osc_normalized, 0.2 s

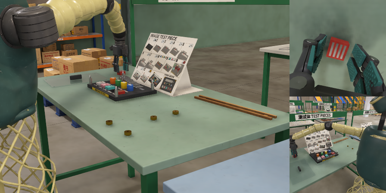R 997 16 38, 0 0 -100, 88 -47 0, 54. Base. Camera -847 -1113 466, 85 45 -27, 46 -89 -3

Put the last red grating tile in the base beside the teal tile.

[-0.005, -0.004, -0.051, 0.000, 0.000, 0.000, 0.03, 0.000, 0.000, 0.000]
